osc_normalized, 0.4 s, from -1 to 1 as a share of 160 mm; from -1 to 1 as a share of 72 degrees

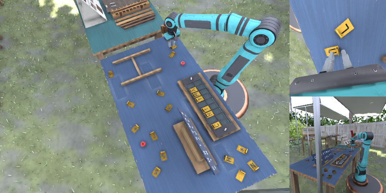R 201 -409 891, 0 0 -100, 99 -17 0, 24. Base. Camera 905 352 1918, -22 -44 -87, -80 60 -10

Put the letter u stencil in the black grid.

[-0.001, -0.003, -0.096, 0.000, 0.000, 0.000, 0.56, 0.000, 0.000, 0.000]
